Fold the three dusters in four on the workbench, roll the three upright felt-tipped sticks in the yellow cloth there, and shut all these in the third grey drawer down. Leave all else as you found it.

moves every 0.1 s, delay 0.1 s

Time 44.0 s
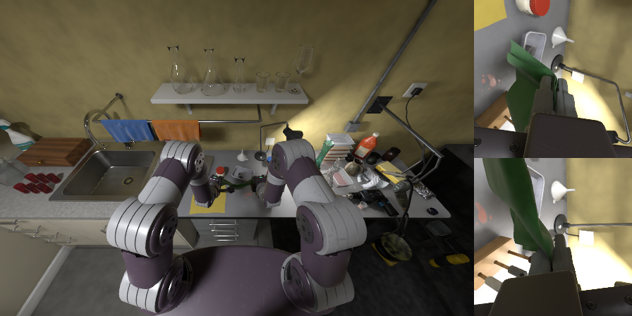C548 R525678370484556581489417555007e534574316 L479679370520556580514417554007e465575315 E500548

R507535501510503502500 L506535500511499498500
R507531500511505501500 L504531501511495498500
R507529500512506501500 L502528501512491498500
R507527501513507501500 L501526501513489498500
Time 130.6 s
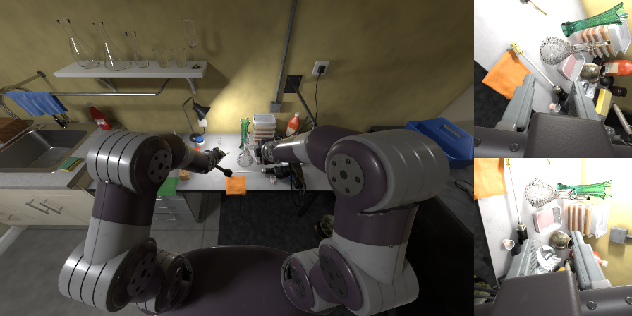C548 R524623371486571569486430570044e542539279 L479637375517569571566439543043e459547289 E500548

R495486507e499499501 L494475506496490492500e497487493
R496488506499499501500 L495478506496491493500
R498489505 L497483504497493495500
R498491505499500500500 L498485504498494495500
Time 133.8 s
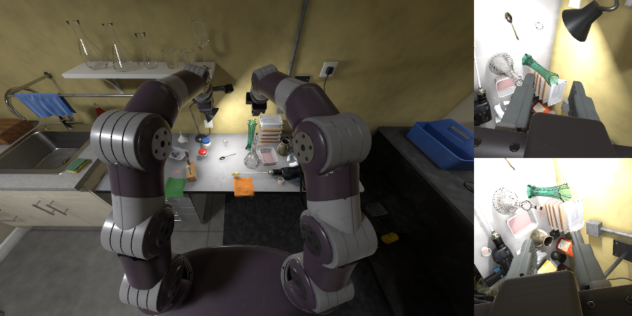C548 R521590401501576565501435576044e538544296 L472590402501577564501436577043e460543296 E500548

B507541500
B507544500
B507548500
L499500498 B508551500
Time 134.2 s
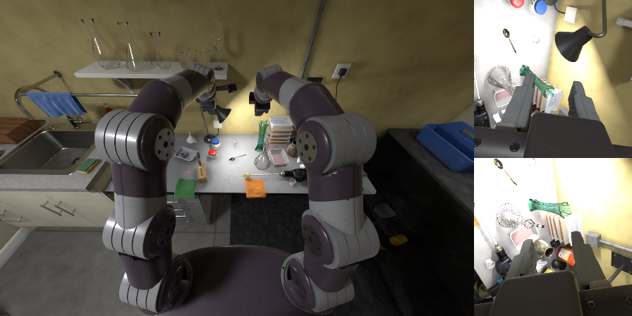C548 R524590401501576565501435576044e541544296 L475590402500577564501436577043e463543297 E500548

B509555500
B509557500
B510560500
B510563500
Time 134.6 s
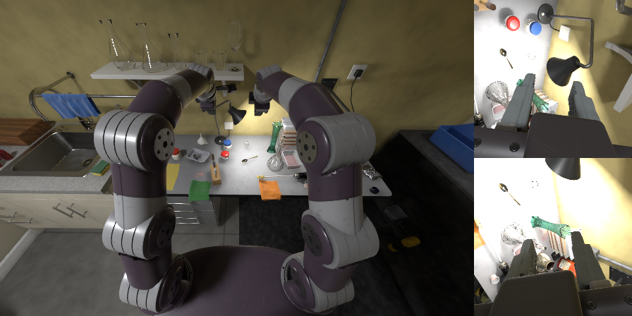C548 R524590401501576565501435576044e542544296 L475590402501577564501436577043e464543297 E500548

B510564500
B511566500
B511569500
B511570500
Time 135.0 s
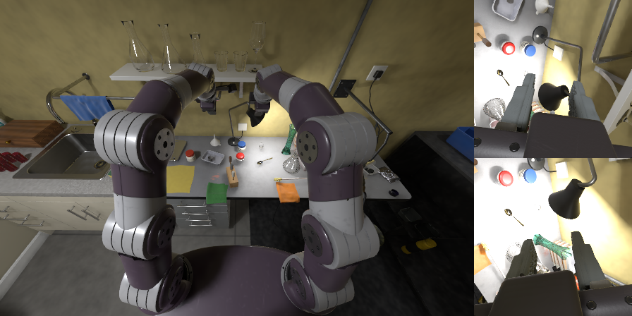C548 R524590401501576565501435576044e541544296 L475590402500576564501436576043e464543297 E500548

B511570500
B512571500
B512573500
B512575500
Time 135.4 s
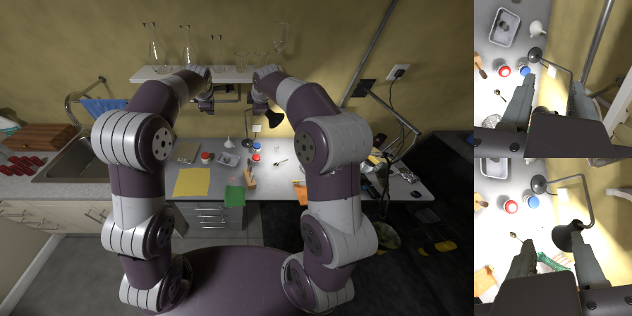C548 R520590401500576565501435576044e535544296 L472589402500577564501436577043e457542296 E500548

B512575500
B512573500
B511573500
B511573500
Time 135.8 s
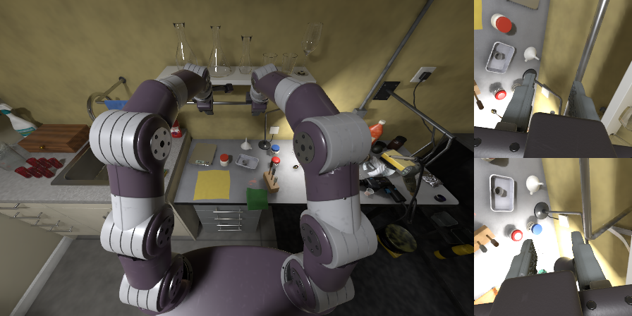C548 R520590401501576565501435576044e537544296 L472590402501577564501436577043e460542296 E500548

B512573500
B512571500
B511570500
B511568500
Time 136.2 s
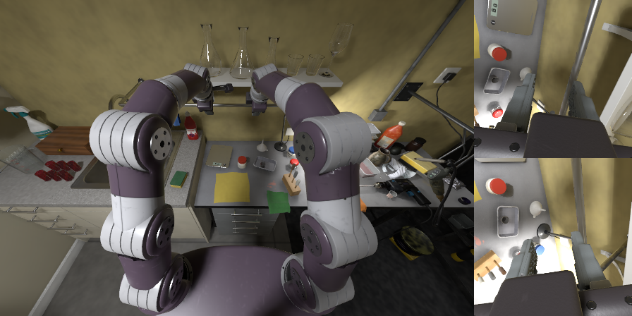C548 R520590401501576565501435576044e537544296 L472590402501577564501436577043e459542296 E500548

B511566500
B510565500
B510562500
B510560500
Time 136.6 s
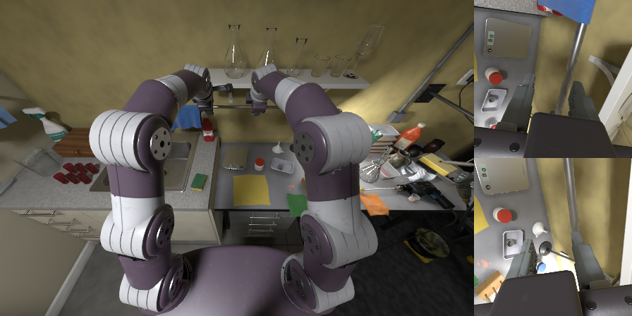C548 R520590401501576565501435576044e537544296 L472590401501577564501436577043e459542296 E500548

B509557500
B508554499
B508551500
B508548500
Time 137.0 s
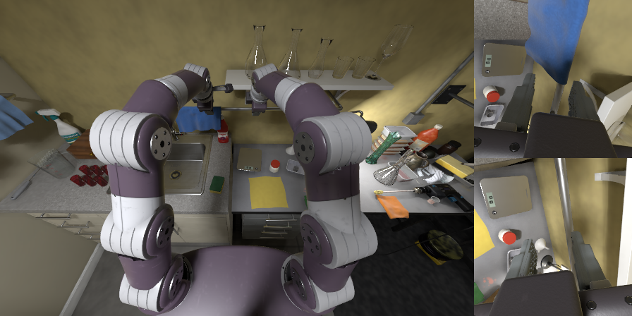C548 R520590401501576565501435576044e537544296 L472590401501577564501436577043e459542296 E500548

B507545500
B506541500
B506537500
B506533500
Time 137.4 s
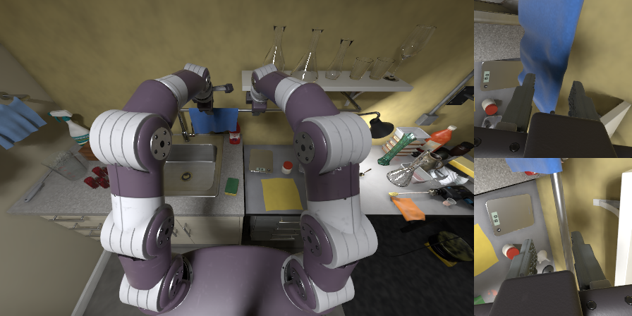C548 R520590401501576565501435576044e537544296 L472590401501577564501436577043e459542296 E500548

B505529500
B504525500
B503521500
B503516500
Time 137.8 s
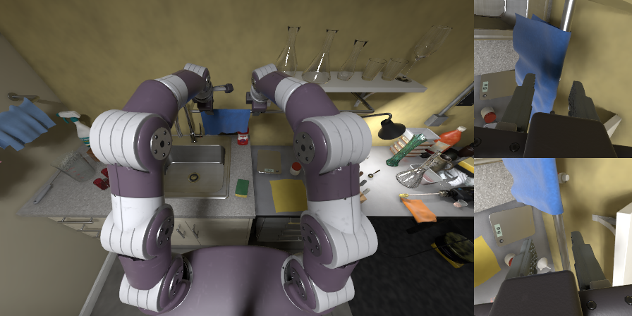C548 R520590401501576565501435576044e537544296 L472590401501577564501436577043e459542296 E500548

B502512500
B501508500
hold
hold
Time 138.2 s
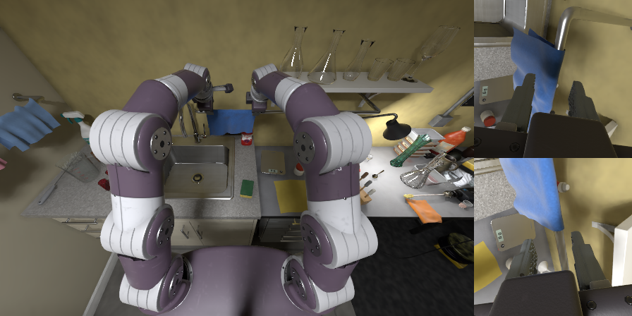C548 R521590401501576565501435576044e537544296 L472590401501577564501436577043e459542296 E500548

hold
R501501501 L501501501
R498503504 L498503504
R497506507 L496506506
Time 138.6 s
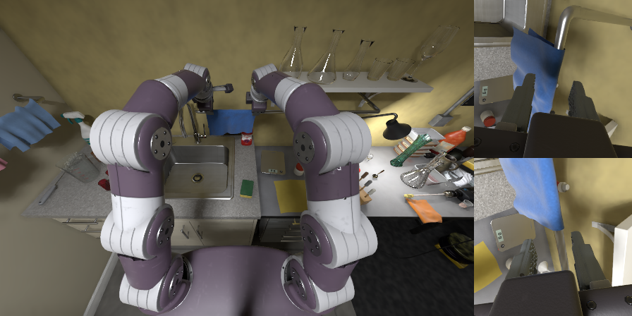C548 R520590401501576565501435576044e536544297 L472590402500577564501436577043e458542297 E500548

R496507508 L496508508
R497509510 L497509509
R498510510500499500500 L498510510500499500500
R499511510 L499511510
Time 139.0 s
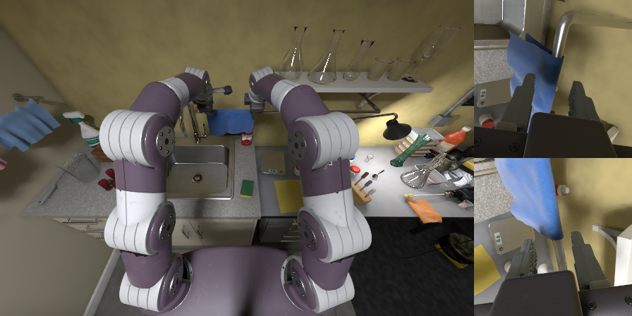C548 R519594405501576564501436576044e535546301 L471593406501577564501436577043e459544300 E500548

R500512511 L499511511
R500512511 L499512511501500500500
R500513510 L500512511
R500513510 L500512510
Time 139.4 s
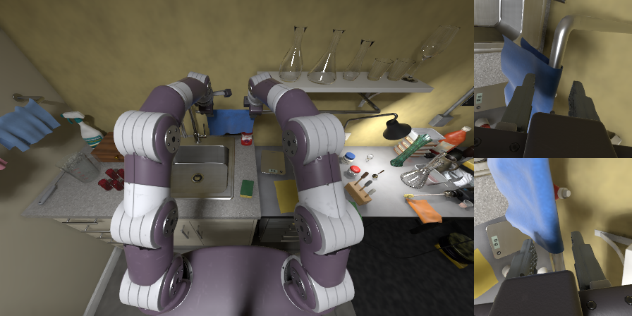C548 R519599411500577564500436577044e534550306 L470599411500577564500436577043e459548305 E500548

R500511509 L500513508
R500509507 L501513503
R500507505 L501512500
R500505503 L500508497
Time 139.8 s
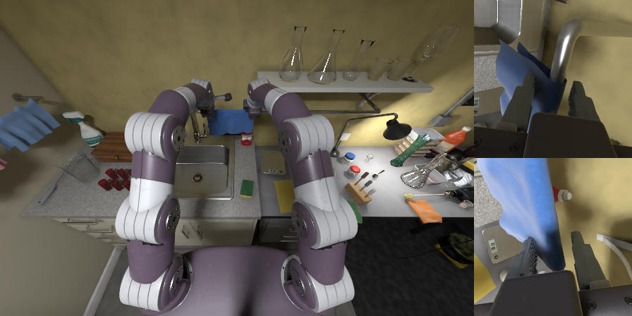C548 R519605415500577564500436577044e534554310 L470605415500577564500436577043e460551309 E500548

R500502501 L500505497
R500501500 L500503497
R500501500 L500503498
R500502501 L500504500
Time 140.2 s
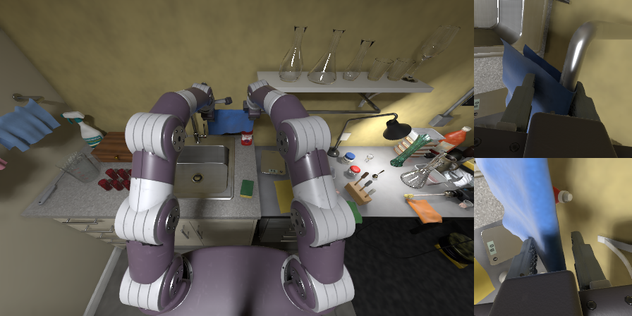C548 R519607417500577564500436577044e533556312 L470608415500576565500435576043e460551309 E500548

R500502502 L500505501
R501503502 L500506502
R501503501 L500506501
R500503501 L500505501
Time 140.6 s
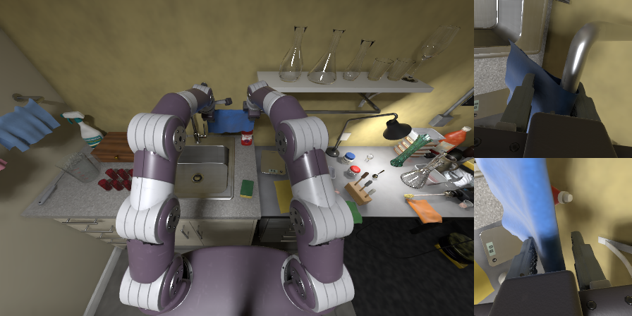C548 R519608418500577564500436577044e533557313 L470610416500576565500435576044e460553310 E500548

R500502501 L500505501
R500501501 L500504500
R500500500
hold
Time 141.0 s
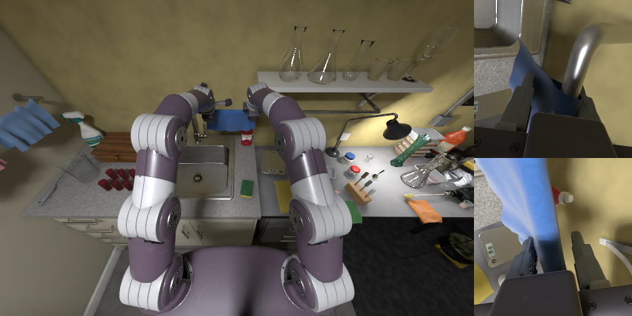C548 R519610419500577564500436577044e533558314 L470611417500576565500435576044e460554312 E500548

hold
L500501498
hold
hold
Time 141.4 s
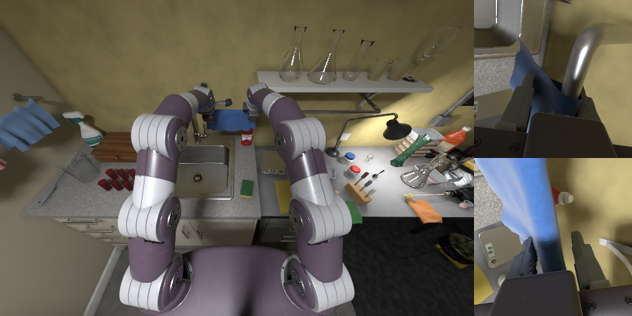C548 R519610419500577564500436577044e533558314 L470611417500576565500435576044e460554312 E500548

hold
R499498498
R499497498
hold
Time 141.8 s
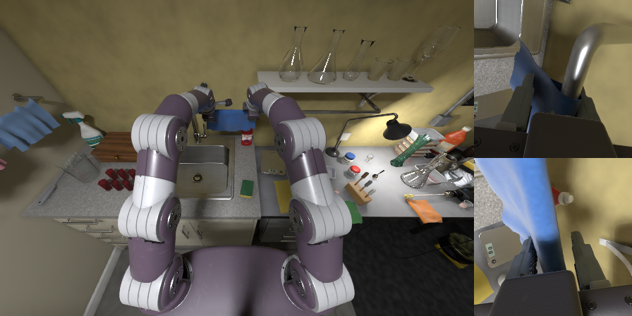C548 R519609419500577564500436577044e533558314 L470611417500576565500435576044e460554312 E500548

hold
hold
hold
L500498500
L500496502
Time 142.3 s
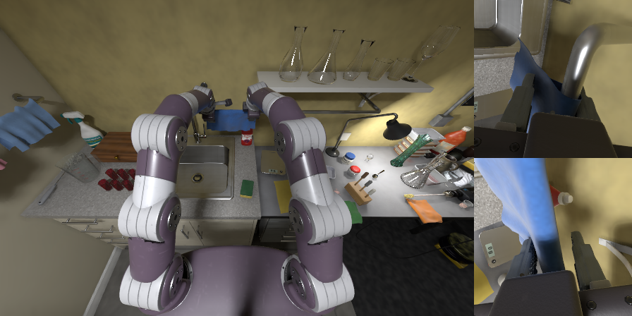C548 R519609419500577564500436577044e533558314 L470611417500576564500436576043e460554312 E500548

L500494503
L500495503
hold
hold
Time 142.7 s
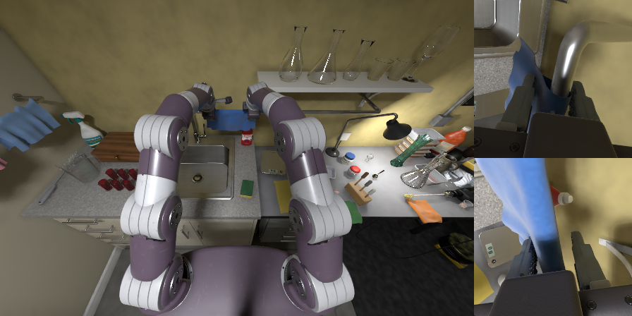C548 R519609419500576564500436576044e533558314 L470610419500577564500436577043e460555314 E500548

hold
R500499498500500500497 L500499499500500500497
hold
L500499499500500500497
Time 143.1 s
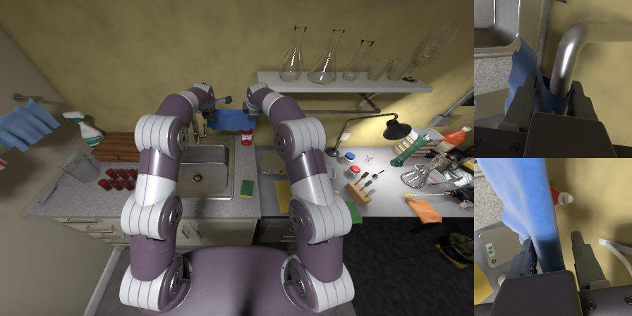C548 R519609419500577564500436577044e533558314 L470610419500577564500436577040e460555314 E500548

hold
L500499498500500500497
R500499499500500500497
L500499498500500500497
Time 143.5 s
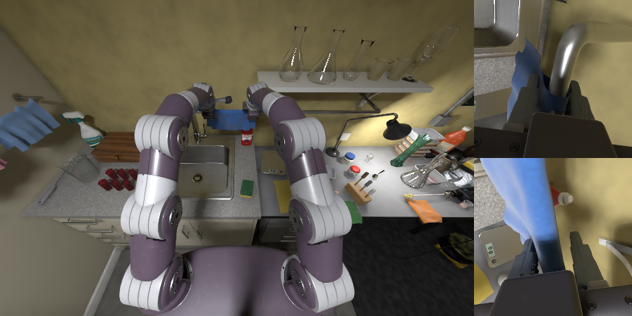C548 R518609419500577564500436577037e533558314 L470610419500577564500436577034e460555314 E500548

R500499498500500500497
L501499499500500500497
R501499498500500500497
R501499499 L500499499500500500497
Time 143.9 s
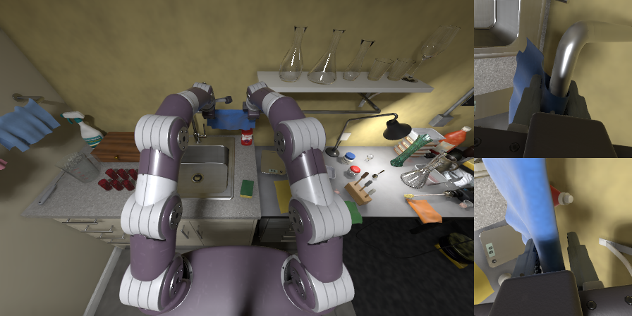C548 R518609419500577564500436577031e533558314 L470610419500577564500436577028e460556314 E500548

R500499499500500500497
L500499498501500500497
R500499498500500500497
L500499499500500500497
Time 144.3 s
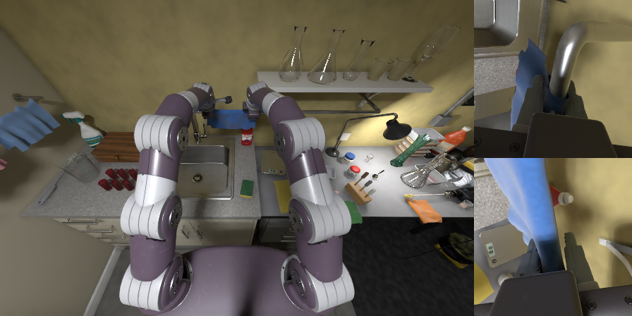C548 R518609419500577564500436577025e533558314 L470609419500576565500435576023e460555314 E500548

R500499499500500500497
hold
R500500499501500500497
hold
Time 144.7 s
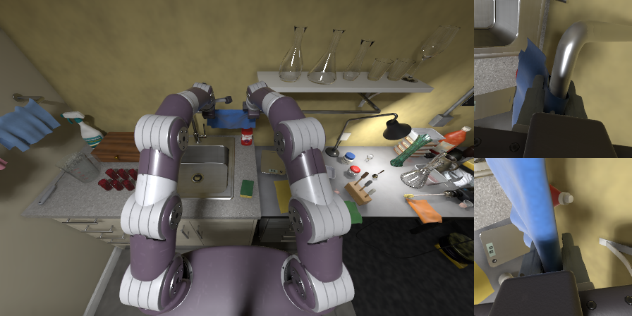C548 R518609419500577564500436577023e533558314 L470609419500577564500436577023e460555314 E500548

R500500499500500500500
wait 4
L499498498
hold
hold
hold
R500499498 L500497498
R500498497 L500496497
R500496496 L500495495
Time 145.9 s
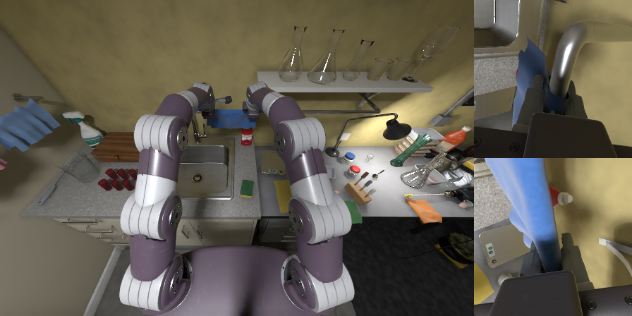C548 R518609419500577564500436577023e533558314 L470609419500577564500436577023e460555314 E500548

R500494494 L500493494
R500493493 L500492493
R501492492 L500492493
R501492492 L500492493
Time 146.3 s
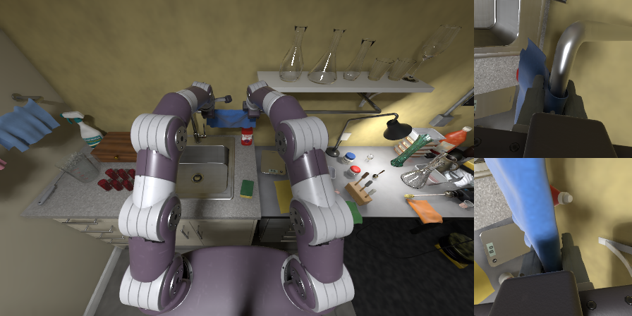C548 R518608417500577564500436577022e533556312 L470608417500577564500436577023e460554311 E500548

R500493493 L500491493
R500494494 L501492493
R500495495500500500497 L501494495499500500497
R500495495 L500495496
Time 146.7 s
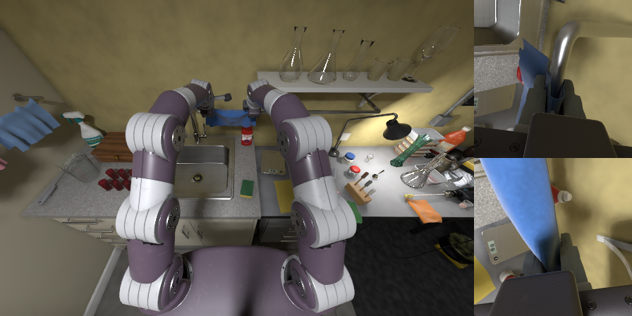C548 R519605416500576564500436576020e534554311 L470604416500576565500435576020e459552310 E500548

R500495494500500500497 L500494495500500500497
R500493493 L500492494
R500492492 L500491493
R500492492 L500491493
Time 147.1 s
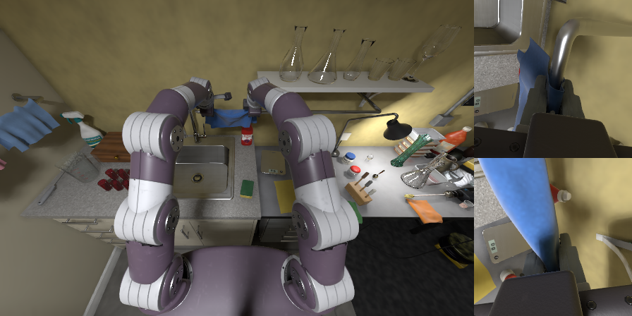C548 R519603414500576564500436576018e534553308 L470603413500577564501436577018e459550307 E500548

R500492492 L501491493
R501493493 L501492494
R501493493 L500492494
R500494494499500500497 L500495495501499500497
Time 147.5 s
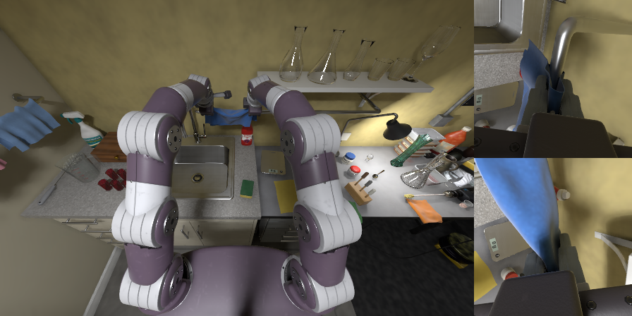C548 R519600412500576565500435576015e534551306 L470600411500577564501436577015e459549306 E500548

R500495495 L500496496
R500495495500500500497 L500495495500500500497
R500494495 L500495494
R500493494 L500494493500500500497
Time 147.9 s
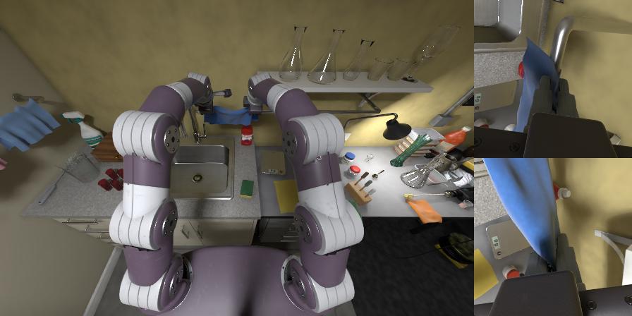C548 R519598410500577564500436577013e534550305 L470598410500576565500435576009e459547304 E500548

R500493494 L500494494
R500494494 L500495495
R501495495 L500496496
R501496496 L501496496
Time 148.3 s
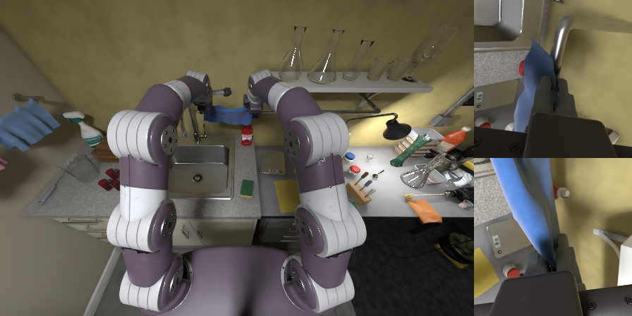C548 R518596408500577564500436577013e535548303 L470596408500576565500435576007e459546302 E500548

R500497497 L501497496
L500498497
R500498498
hold
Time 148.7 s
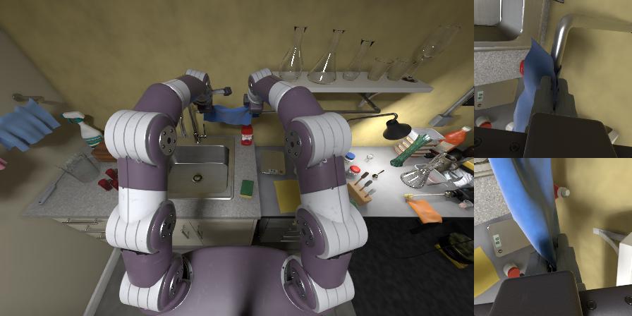C548 R518595407500577564500436577013e535548302 L470595407500576564500436576007e459545301 E500548

hold
hold
hold
hold
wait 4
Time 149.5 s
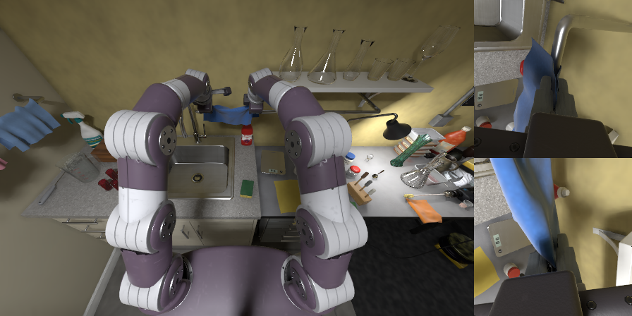C548 R518595407500577564500436577013e535548302 L470595407500576564500436576007e459545301 E500548

hold
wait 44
B497499500
B486495500
B472490500
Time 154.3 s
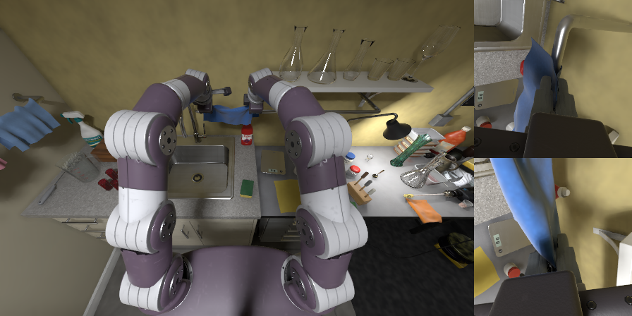C548 R519595407500577564500436577013e535548302 L470595407500577564500436577007e459545301 E500548

B460486500
B455483500
B457484501
B466487501
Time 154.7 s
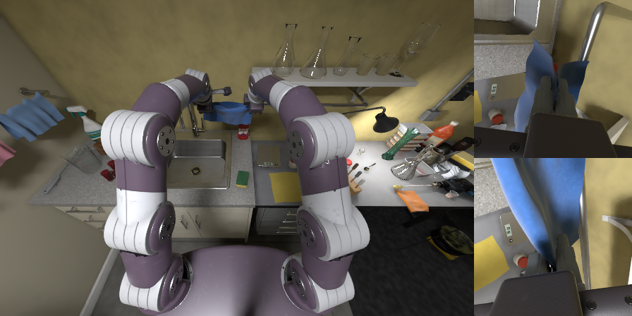C548 R518594406500576565500435576013e534547305 L470594406500576565500435576007e458545304 E500548

B481493500
B494497500
B500496500
R498501503 B500490500
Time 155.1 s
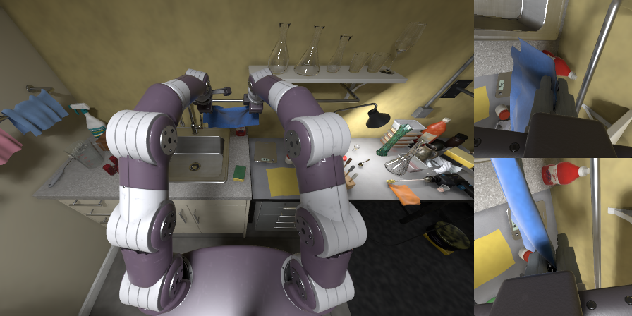C548 R518595408500577564500436577013e534548304 L470595408500576564500436576007e458546303 E500548

B499485500
B498480500
B498474499
B498469500
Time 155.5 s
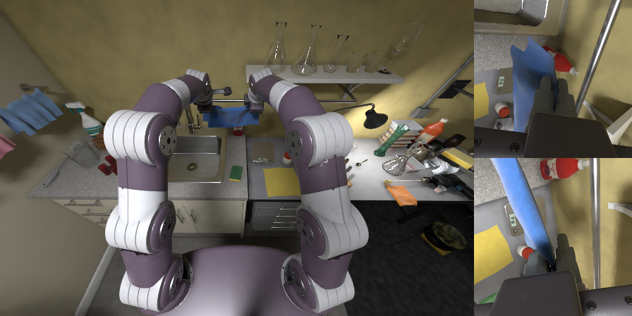C548 R519594407500576564500436576013e534547302 L470595407500576565500435576007e458545301 E500548

B497465500
B497461500
B497456500
B497452500
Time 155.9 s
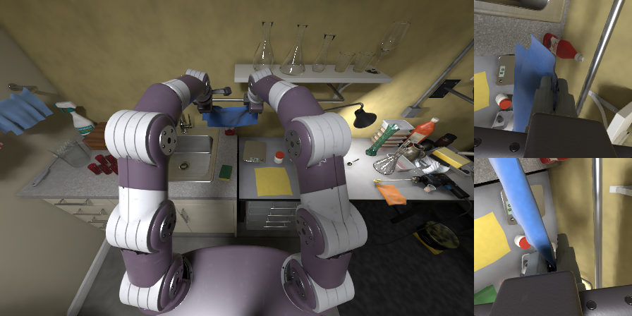C548 R519595407500577564500436577013e533548302 L470595407500577564500436577007e457545301 E500548

B496448500
B495445500
B495442499
B495438499
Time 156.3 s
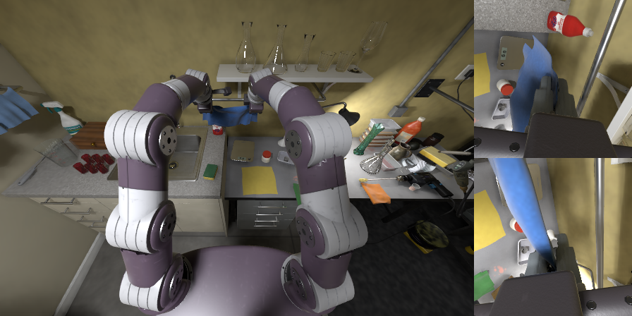C548 R519595407500577564500436577012e532548303 L470595407500576564500436576007e456545302 E500548

B495435500
B495433500
B495431500
B495430500
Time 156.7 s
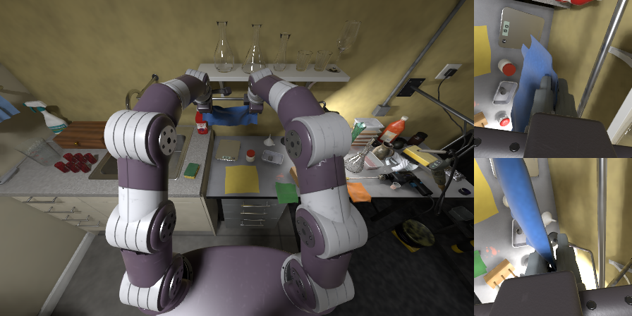C548 R519595407500577564500436577013e531548303 L470595407500576564500436576007e455545302 E500548

B495429500
B494427500
B494426500
B494426499
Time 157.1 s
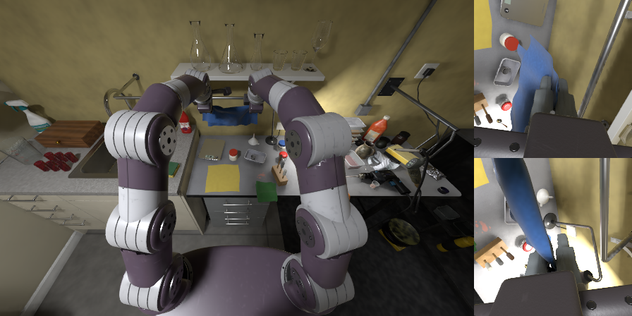C548 R519595407500577564500436577013e531548302 L470595407500577564500436577007e455545302 E500548

B494426499
B495427500
L499499499 B495428500
B494430500
